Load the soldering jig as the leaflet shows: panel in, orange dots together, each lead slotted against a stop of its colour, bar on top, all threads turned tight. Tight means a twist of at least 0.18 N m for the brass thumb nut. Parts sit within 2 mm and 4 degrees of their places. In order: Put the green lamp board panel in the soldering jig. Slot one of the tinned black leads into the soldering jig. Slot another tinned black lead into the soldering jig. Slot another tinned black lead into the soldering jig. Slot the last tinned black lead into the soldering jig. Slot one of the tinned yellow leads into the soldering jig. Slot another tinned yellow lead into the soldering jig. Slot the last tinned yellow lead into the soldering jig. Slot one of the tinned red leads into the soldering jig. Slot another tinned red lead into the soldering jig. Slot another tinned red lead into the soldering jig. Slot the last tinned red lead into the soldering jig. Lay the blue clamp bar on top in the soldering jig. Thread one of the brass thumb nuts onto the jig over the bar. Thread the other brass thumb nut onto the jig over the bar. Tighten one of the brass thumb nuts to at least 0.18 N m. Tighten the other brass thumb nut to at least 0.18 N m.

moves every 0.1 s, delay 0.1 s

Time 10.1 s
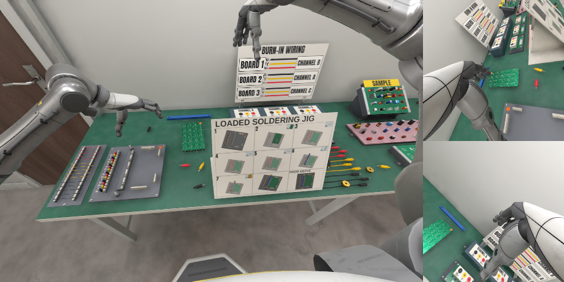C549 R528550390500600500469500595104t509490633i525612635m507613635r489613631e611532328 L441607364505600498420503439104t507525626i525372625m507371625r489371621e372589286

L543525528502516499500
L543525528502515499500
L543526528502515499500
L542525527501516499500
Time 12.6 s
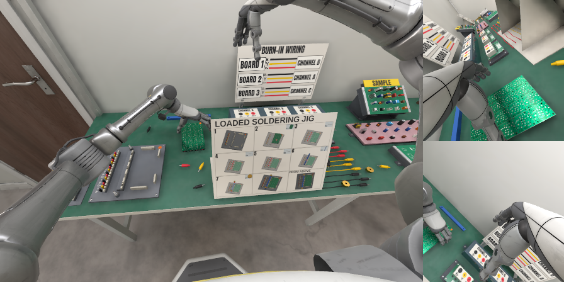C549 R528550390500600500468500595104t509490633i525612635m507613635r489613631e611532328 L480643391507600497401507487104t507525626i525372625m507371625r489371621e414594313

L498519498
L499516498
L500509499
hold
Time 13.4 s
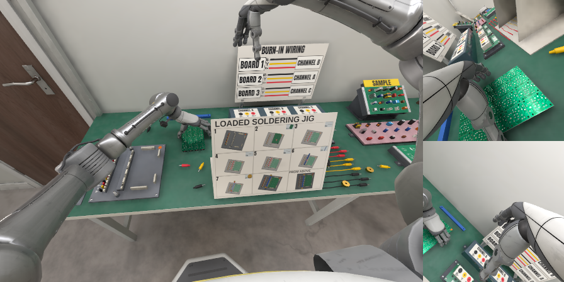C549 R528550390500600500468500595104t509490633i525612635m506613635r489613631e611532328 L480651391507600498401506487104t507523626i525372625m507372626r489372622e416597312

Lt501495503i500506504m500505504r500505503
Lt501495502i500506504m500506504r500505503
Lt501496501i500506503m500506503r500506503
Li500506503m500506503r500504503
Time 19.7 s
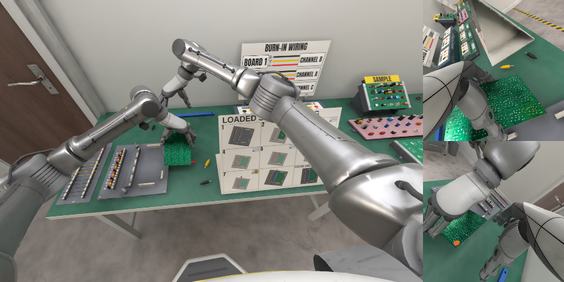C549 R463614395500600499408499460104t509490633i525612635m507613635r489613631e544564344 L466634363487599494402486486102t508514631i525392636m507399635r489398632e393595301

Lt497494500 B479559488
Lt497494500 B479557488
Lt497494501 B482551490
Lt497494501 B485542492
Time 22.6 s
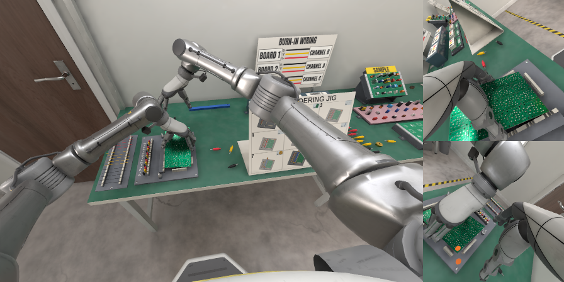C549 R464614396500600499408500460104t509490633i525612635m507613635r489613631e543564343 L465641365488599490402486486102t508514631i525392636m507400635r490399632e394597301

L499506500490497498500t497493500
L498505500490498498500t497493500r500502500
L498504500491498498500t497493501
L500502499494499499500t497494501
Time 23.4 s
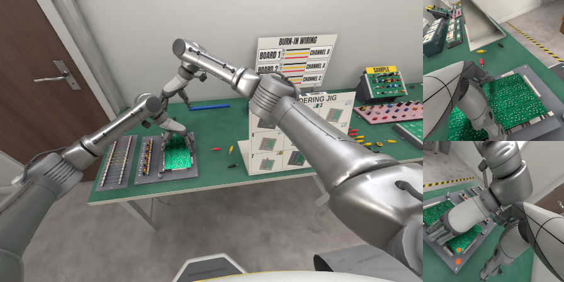C549 R464614396500600499408500460104t509490633i525612635m506613635r489613631e543564343 L465644364493596471402488484102t508514631i525392636m507399635r490399631e397597304

L500501499t497493501
L500503499t497493501
Lt497493501r499502500
Lt497493501i500507502
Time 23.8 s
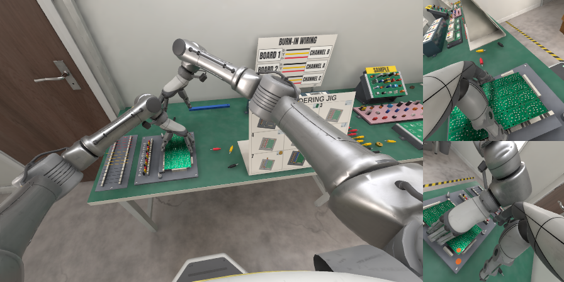C549 R464614396500600499408500460104t509490633i525612635m507613635r489613631e543564343 L464645364493596471402488484102t508514631i525392636m507400635r490399631e398597303

Lt497493501
Lt497493501
Lt497493501i499508502
Lt497493501
Lt497493501
L501499499t497493501
Lt498496500i499505501m500502500
Lt500499500i500501500m500501500r500501500
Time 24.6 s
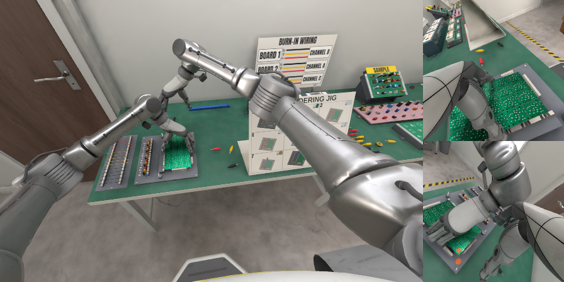C549 R464614396500600499408500460104t509490633i525612635m507613635r489613631e543564343 L465645364493596471402488484102t508514631i525392636m507400635r489399631e398597303

Lt500501500i500499500m500499500r500499500
L501499499
Lt500500499i500498499m500498500r500498500
Lt500500499i500498499r500498500
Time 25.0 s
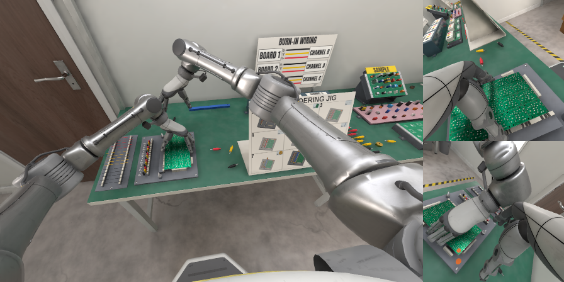C549 R464614396500600499408500460104t509490633i525612635m507613635r489613631e543564343 L465645364493596471402488484104t508516631i525391636m507399635r489399631e398597303

Lt500504497i500494497m500496500r500495500
Lt499507497i500487493m500490500r500490500
Lt499510496i500482489m500484496r500482496
Lt499509497i500485491m500481492r500476490
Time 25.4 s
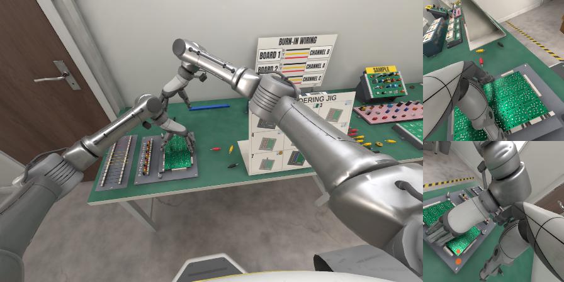C549 R464614396500600499408500460104t509490633i525612635m507613635r489613631e543564343 L465645364493596472402488484104t507521627i525383633m507390635r489390631e398597304

Lt499505498i500494496m500486492r500487493
Lt500501500r500494496
Lt500498501m500498499r500501499
Lt500497501
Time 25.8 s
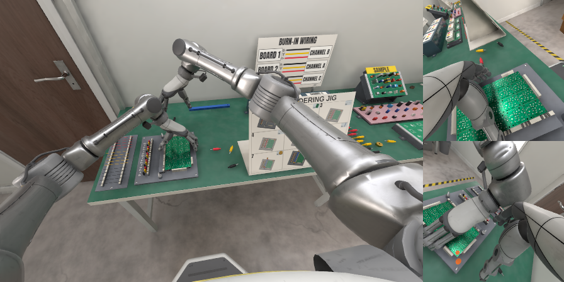C549 R464614396500600499408500460104t509490633i525612635m507613635r489613631e543564343 L465645364493596472402488484104t507527626i525374626m507374627r489373623e398597304

Lt500497500
Lt500498500
hold
L501496499
L501487499
L498478498501498500500
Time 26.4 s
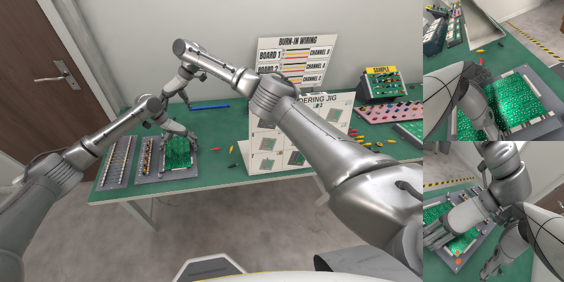C549 R464614396500600499408500460104t509490633i525612635m507613635r489613631e543564343 L465644364493596472402488484104t507523626i525374626m507374627r489374623e398597304

L489474495502492501500
L478476491503484502500
L463485486504474503500
L453494482506467503500
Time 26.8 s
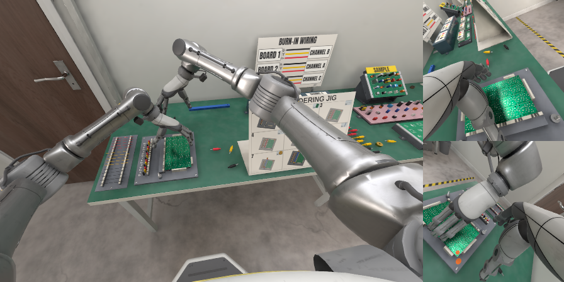C549 R464614396500600499408500460104t509490633i525612635m507613635r489613631e543564343 L459634362495596474406487469104t507523626i525374626m507374627r489374623e390595300

L448499480506463504500
L448499479506463504500
L449499480507463504500
L449499480507463504500
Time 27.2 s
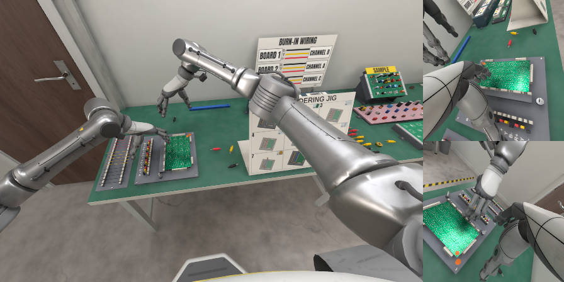C549 R464614396500600499408500460104t509490633i525612635m507613635r489613631e543564343 L435634354502599484440488421104t507523626i525374626m507374627r489374623e369598273

L449500480507463504500
L450500480506463505500e488511454
L452500481506465505500e494513459
L457500483505468504500
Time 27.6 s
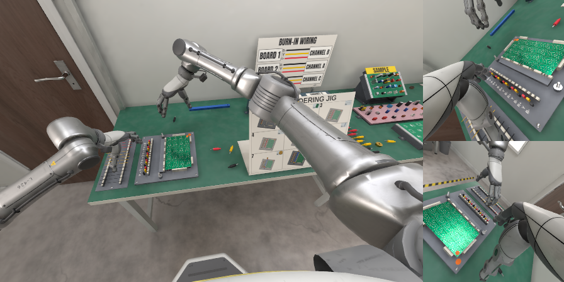C549 R464614396500600499408500460104t509490633i525612635m507613635r489613631e543564344 L417633348503600494482494402104t507523626i525374626m507374627r489374623e363600257

L466500487504475503500
L478500491502483503500
L489500495501492502500
hold
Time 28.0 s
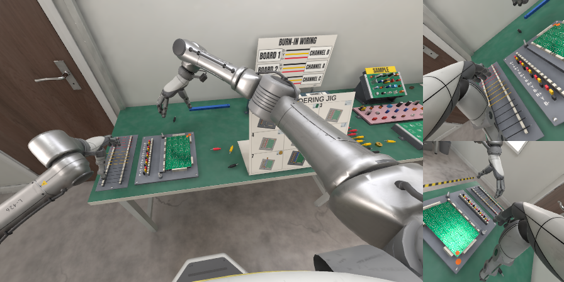C549 R464614396500600499408500460104t509490633i525612635m507613635r489613631e543564344 L405633344501600500514500401104t507523626i525374626m507374627r489374623e362604246

hold
hold
hold
Lt500498501i498503502m499511502r499504502
Lt501494503i495507505m498545497r498527504
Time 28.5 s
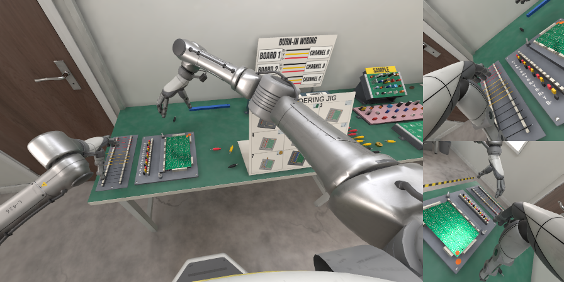C549 R464614396500600499408500460104t509490633i525612635m506613635r489613631e543564343 L404633343500600500514500401104t507523626i525374626m507374627r489374623e362604245

Lt502488506i493511507m499566476r499570485
Lt502488506i494511506m501560456r500572459
Lr501546448
Lt500497501r501515469
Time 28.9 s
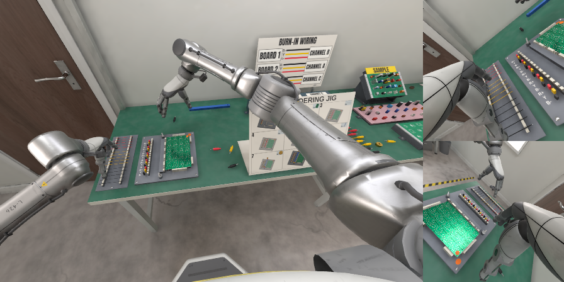C549 R464614396500600499408500460104t509490633i525612635m507613635r489613631e543564343 L404633343500600500514500401083t508513632i518384633m505442604r488443607e362604245

Lm501502493r501502489
Lm500501494r501500494
Lt501496501i500502501
Lt501492501i499505501
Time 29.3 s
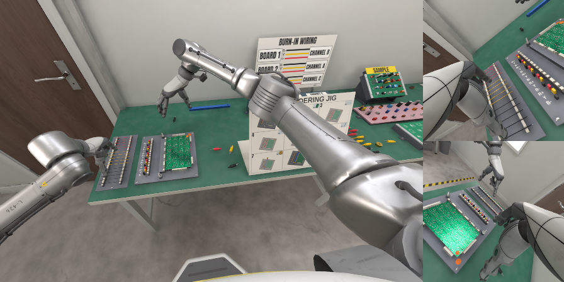C549 R464614396500600499408500460104t509490633i525612635m507613635r489613631e543564343 L404633343500600500514500401073t509510633i517388634m507452583r489456574e362604245

Lt502489501i500508501
Lt502489500i500509500
Lt502490499i500510500
Lt502490495i500510498
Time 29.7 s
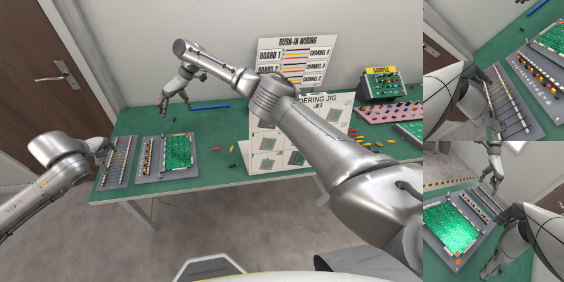C549 R464614396500600499408500460104t509490633i525612635m507613635r489613631e543564343 L404633343500600500514500401056t511498634i517397636m506453580r489456571e362604245

Lt502490492i499510494
Lt503490490i500510492
Lt502491493i500509491
Lt502491496i501509494
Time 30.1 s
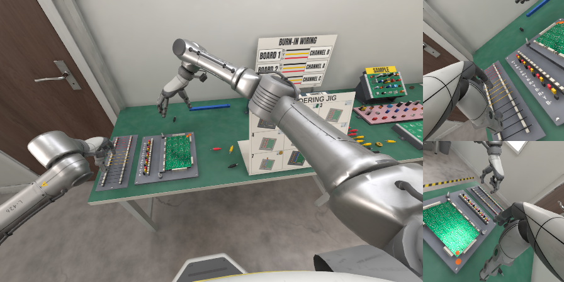C549 R464614396500600499408500460104t509490633i525612635m507613635r489613631e543564343 L404633343500600500514500401035t514484626i516412630m506453580r489456571e362604245

Lt501493499i501510497
Li501510499
Li501510500
Lt500497500i501510500
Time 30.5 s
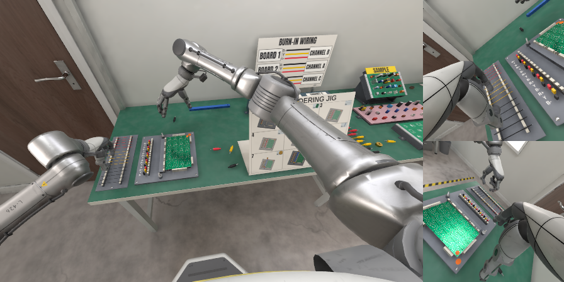C549 R464614396500600499408500460104t509490633i525612635m506613635r489613631e543564343 L404633343500600500514500401019t515475622i518426624m506453580r489456571e362604245

Lt501496500i501510500
Lt501494500i501506500
Lt501492500i500505500
Lt502490500
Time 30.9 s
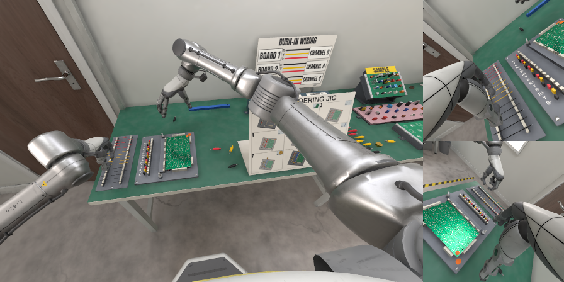C549 R464614396500600499408500460104t509490633i525612635m507613635r489613631e543564343 L404633343500600500514500401010t516471622i519436624m506453580r489456571e362604245

Lt501495500
Lt500499499i500502499
Lt500498500i500500499
Li500501499
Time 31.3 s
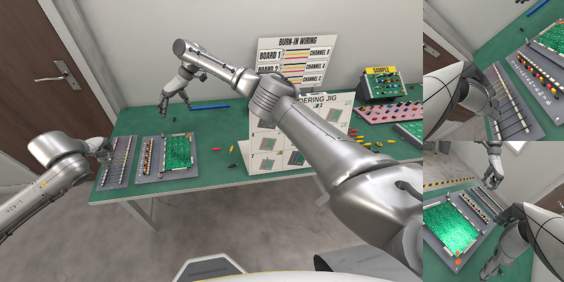C549 R464614396500600499408500460104t509490633i525612635m507613635r489613631e543564343 L404633343500600500514500401001t517463622i519438624m507453580r489456571e362604245

hold
hold
hold
L500504491503499499500
L498510481506499497500
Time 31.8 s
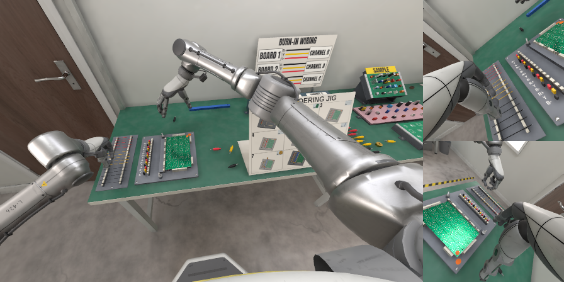C549 R464614396500600499408500460104t509490633i525612635m507613635r489613631e543564343 L404633343500600500514500401000t518461622i519438624m507453580r489456571e362604245

L495516469510499495500
L494518463513499494500
L495519468511499495500
L497518478508499497500
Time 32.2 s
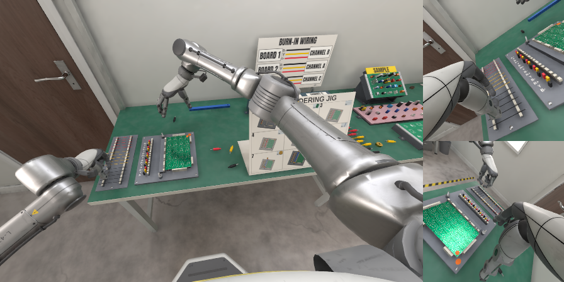C549 R464614396500600499408500460104t509490633i525612635m507613635r489613631e543564343 L402639334506599512516511402000t518461622i519438624m507453580r489456571e363608225

L499518489
L500517495
L501516498
L501514498
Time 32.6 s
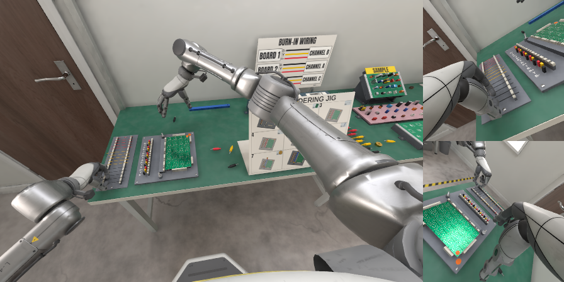C548 R464614396500600499408500460104t509490633i525612635m507613635r489613631e542564344 L401646328509598519517517403000t518461622i519438624m507453580r489456571e368612212

L501508498
hold
hold
L501499500t500498500
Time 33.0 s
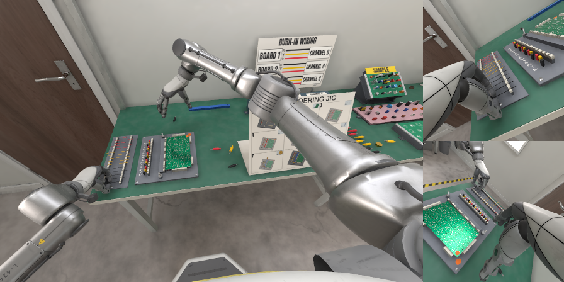C548 R464614396500600499408500460104t509490633i525612635m507613635r489613631e543564344 L401650328509598519517517403000t518461622i519438623m507453580r489456571e369614211

Lt501495500i501504501
Lt501495500
Lt501495500i500505500
Lt500496499i500504498
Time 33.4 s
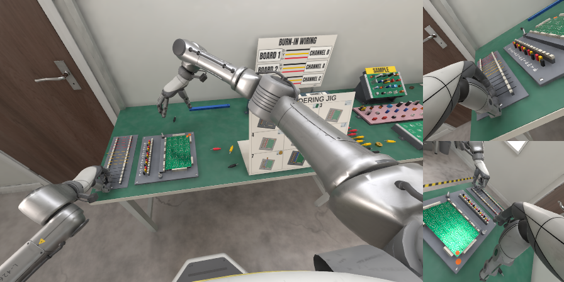C548 R464614396500600499408500460104t509490633i525612635m507613635r489613631e543564344 L401650328509598519517517403000t518456623i520441625m506453580r489456571e369614211

Lt501487494i502513492m500500498r500500498
Lt503478488i505521485m500500496r500500497
Lt503477487i505521485r500500497
Lt502482491i504516490m500500497r500500497
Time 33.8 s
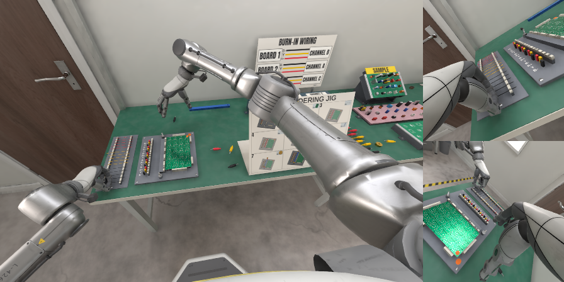C548 R464614396500600499408500460104t509490633i525612635m507613635r489613631e542564344 L401650328509598519517518403000t519453621i520445622m507453578r489456569e369614212

L501499499t502485493i503513492m500500497r500500497
L501492499t501488495i502510495m500500497r500500497
L505483500t500492497i501507497m500499497r500499498
L518479505499499499500t501493498i501505498m500499499
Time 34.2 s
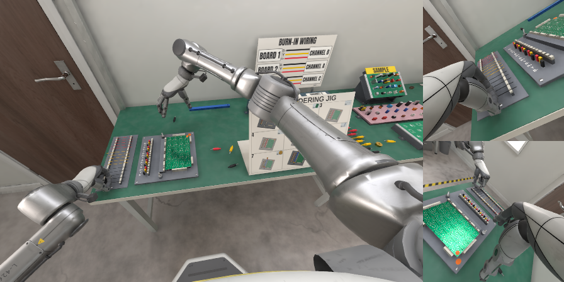C549 R464614396500600499408500460104t509490633i525612635m507613635r489613631e542564344 L401649328509598519517517403000t519454622i520445622m507453574r489456565e369614212

L533483509497498499500t500492497i501507497m500500501r500499500
L545489513496498500500t501490496i502508496r500500501e512520546
L550495514495497500500t501489495i502509495
L552498515495497500500t501489495i502510494
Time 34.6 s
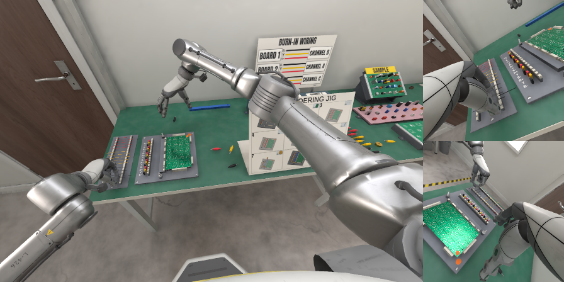C548 R464614396500600499408500460104t509490633i525612635m507613635r489613631e543564344 L415643332509598516520513403000t519455622i520444623m507453574r489455565e373621228

L552499515495497499500t501488495i501511494
L550499514495498500500t501487495i501512494m500500499
L546499512495498500500t500493497i501507497m500500497r500499497
L536498509497498500500t500498499i499501499m500500497
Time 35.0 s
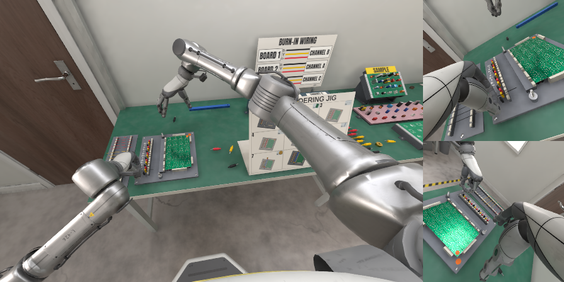C549 R464614396500600499408500460104t509490633i525612635m507613635r489613631e542564344 L433643337509599510524507403000t519454622i521444623m507453574r489456565e383628243

L525498507498499499500m500499498e517505524
L513499503m500499500r500500501
L505499500499500500500t500498499m500500502
Lr500501502
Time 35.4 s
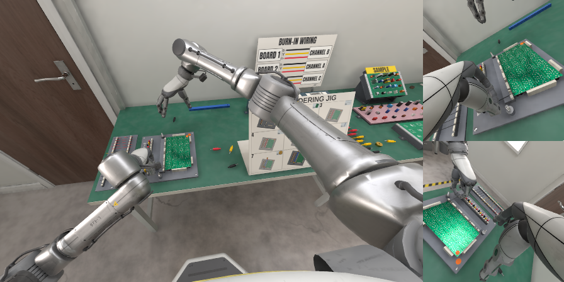C549 R464614396500600499408500460104t509490633i525612635m507613635r489613631e542564343 L444643340510599506526504403000t519455622i520442624m507452571r489455563e391631253

hold
L501500499501499499500m500500501
L499502499501495497500
L498504499501490495500
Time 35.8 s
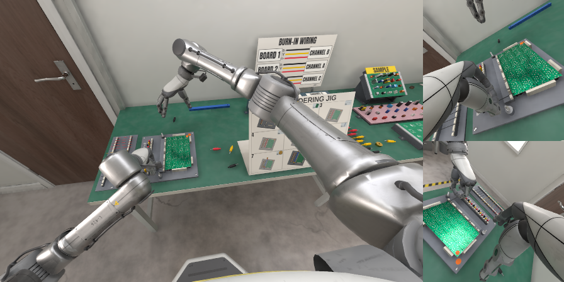C549 R464614396500600499408500460104t509490633i525612635m507613635r489613631e542564343 L444643340510599507527504404000t519455622i520442623m507453573r489456565e392632253

L497505499501488494500
L497506499501488495500
L499506499500493497500
L500506498500497499500
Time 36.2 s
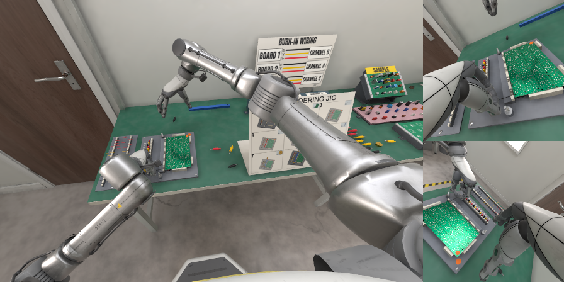C549 R464614396500600499408500460104t509490633i525612635m507613635r489613631e542564343 L443645340516598509541502409000t519455622i520442623m507453573r489456565e396635250

L500504499
L499503499r500500501
Lt500500499i500500499m500500502r500500502
Lt499505500i499495501m500501504r500501504
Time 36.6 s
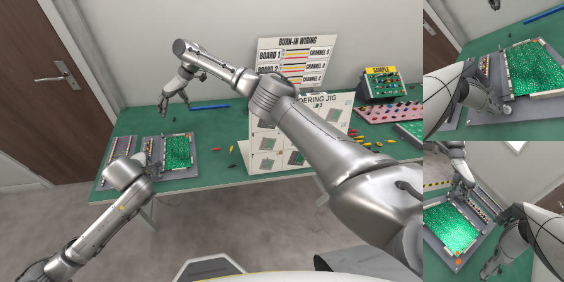C549 R464614396500600499408500460104t509490633i525612635m506613635r489613631e542564343 L442647340517598510543501410000t519455622i520443623m507453573r489456565e397636248

Lt498508500i499492501m500501505r500501505
Lm500501504r500501504
Lm500500502
Lt500501500m500499502r500500501
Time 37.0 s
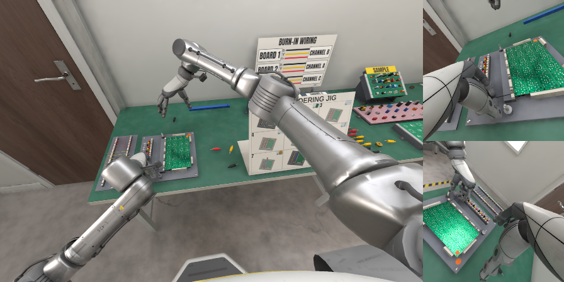C549 R464614396500600499408500460104t509490633i525612635m507613635r489613631e542564343 L442647340517598510543501410000t518462622i519436624m507454578r489457570e396636248

Lt500499500
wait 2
L500490499
L500482499501502501500t500499500
L500484498505509508500e486490506
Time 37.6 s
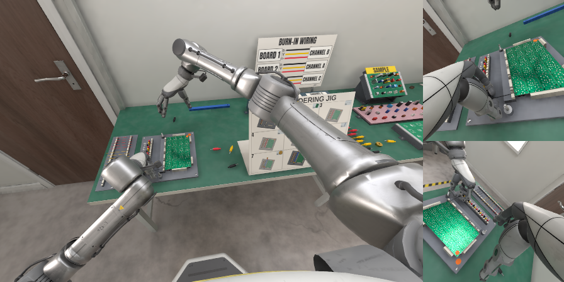C549 R464614396500600499408500460104t509490633i525612635m507613635r489613631e542564343 L442646340517598510543502410001t518462622i519435624m507453580r489457571e396636248

L499492498509515515500e477487498
L499502498508513514500e481490493
L500509498505508508500
L501513499
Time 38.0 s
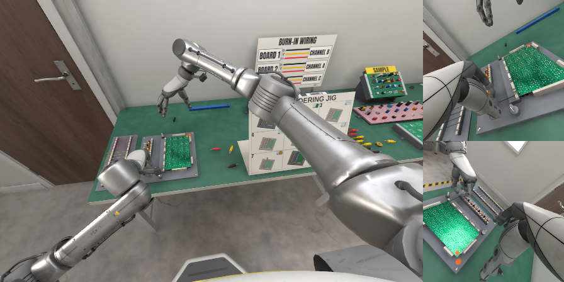C549 R464614396500600499408500460104t509490633i525612635m507613635r489613631e542564343 L441643340504598517527515405001t518461622i519435624m507453580r489457571e390632249

L501513499t500499500i500499500
L501508499t501496500i500502500
hold
L500499499t501496500
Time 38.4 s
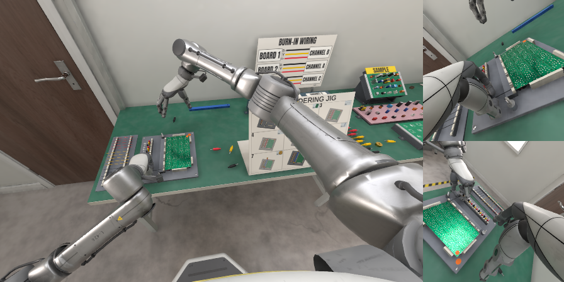C549 R464614396500600499408500460104t509490633i525612635m507613635r489613631e542564343 L441648340502598519524517405000t518460622i519435624m507453580r489457571e389632245

Lt501496500i500502500
Li500502500
Lt500501500i500502500
Li500502500
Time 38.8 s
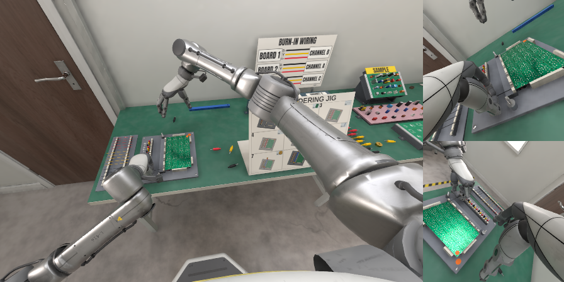C549 R464614396500600499408500460104t509490633i525612635m507613635r489613631e542564344 L441648340502598519524517405000t519455622i519438624m507453580r489457571e389632245

Li500502500
Li500502500
Li500503500
Lt500499500i500499499
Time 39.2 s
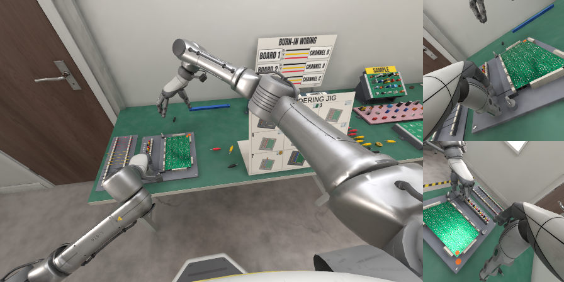C549 R464614396500600499408500460104t509490633i525612635m507613635r489613631e542564343 L441648340502598519524517405000t518457622i519440624m507453580r489457571e389632245

Lt501493497i501505496m500500498r500500499
L501497499t503483492i503515490m500500496r500500497
L502490500t505475487i505523485
L504485501498500499500t504482491i503516490m500500497r500500497
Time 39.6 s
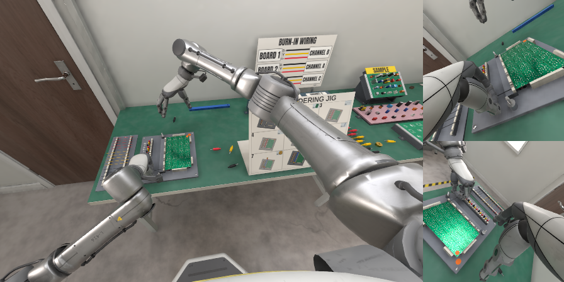C549 R464614396500600499408500460104t509490633i525612635m506613635r489613631e542564344 L441647340502598519524517405000t519453620i520444621m507453578r489457570e389632245

L507487502492500495500t503485493i502514492m500500497r500500497
L508492502488499493500t502489495i501510495m500500497r500500497
L506496501491499495500t501492497i501507497m500500497r500499497
Lt500495498i501505498m500500499
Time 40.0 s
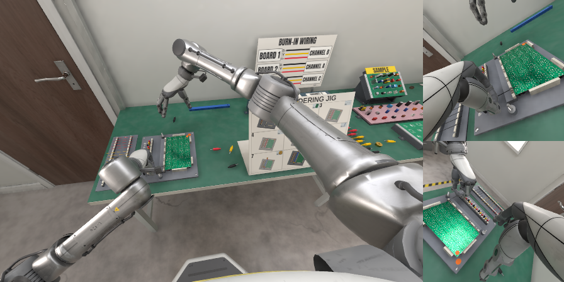C549 R464614396500600499408500460104t509490633i525612635m507613635r489613631e542564343 L443643340509599508526505404000t519453621i520444622m507453573r489457565e391632253

Lt500498499i500502500m500500501r500499501
L501499499500500500500t500498499m500500502r500500502
Lt500497499m500500503r500500503
L501500499500500499500i500503499
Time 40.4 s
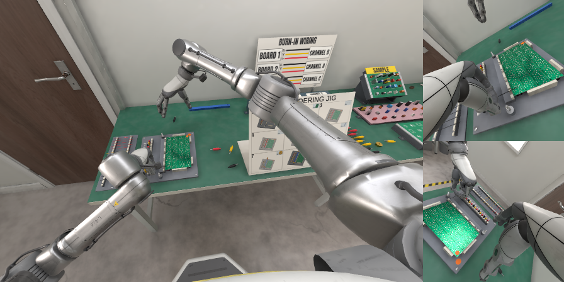C549 R464614396500600499408500460104t509490633i525612635m507613635r489613631e542564344 L443643340510599506526504404000t519454622i520444622m507453574r489456566e392632253

L501505499501500497500e496500494
L500509499501501495500t500496498
L499510499501501496500
L499507499
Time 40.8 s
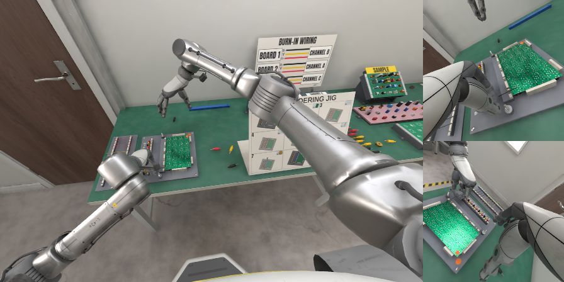C549 R464614396500600499408500460104t509490633i525612635m507613635r489613631e542564343 L444645340513599507526503403000t519454622i520444623m507453576r489456567e390632251

L500504499
L500502499t500498499i500502500m499500502r500501502
Lt500501500i500499501
Lt499504500i499496501m500500502r500500503
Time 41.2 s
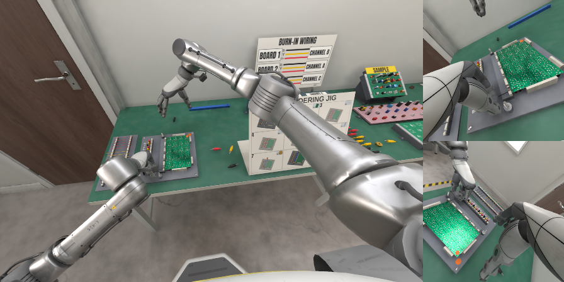C549 R464614396500600499408500460104t509490633i525612635m507613635r489613631e542564343 L443647340515599507525503403000t519454622i520444623m507453576r489456568e390632248

Lt499506500i499493501m500500502r500500502
Li499496500m500500502
Li500498500m500500502
hold
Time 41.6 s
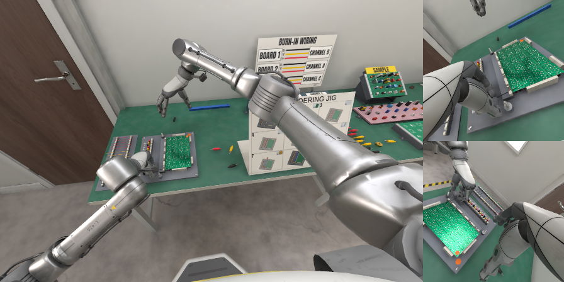C549 R464614396500600499408500460104t509490633i525612635m506613635r489613631e542564343 L443647340515599507526503403000t518459622i519439624m507453579r489456571e390632248

hold
L498490498
L492482497501500500500
L476484494503501501500
